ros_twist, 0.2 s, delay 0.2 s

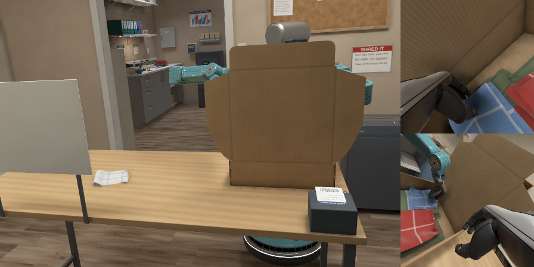R 508 -203 223, 15 8 -99, 87 45 17, 36, tips 15 22 124, 21 72 125, 4 72 125. L 618 86 50, -21 0 -98, -98 -2 21, 20, tips 15 -29 124, 21 -64 125, 4 -65 125. Base. Camera 1847 25 536, -93 -25 -27, -24 97 -7

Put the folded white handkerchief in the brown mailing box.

right_twist: {linear: {x: 0.000, y: 0.000, z: 0.000}, angular: {x: 0.00, y: 0.00, z: 0.00}}
right_gripper: {position: 0.036}
right_thumb: {thumb_x: 0.000, thumb_y: 0.000, thumb_z: 0.000}
right_index: {index_x: 0.000, index_y: 0.000, index_z: 0.000}
right_middle: {middle_x: 0.000, middle_y: 0.000, middle_z: 0.000}
left_twist: {linear: {x: 0.000, y: -0.004, z: 0.066}, angular: {x: 0.00, y: 0.00, z: 0.00}}
left_gripper: {position: 0.034}
left_thumb: {thumb_x: 0.000, thumb_y: 0.011, thumb_z: 0.001}
left_index: {index_x: 0.000, index_y: -0.015, index_z: 0.001}
left_middle: {middle_x: 0.000, middle_y: -0.010, middle_z: 0.001}
cmd_vel: {linear: {x: 0.000, y: 0.000}, angular: {z: 0.00}}
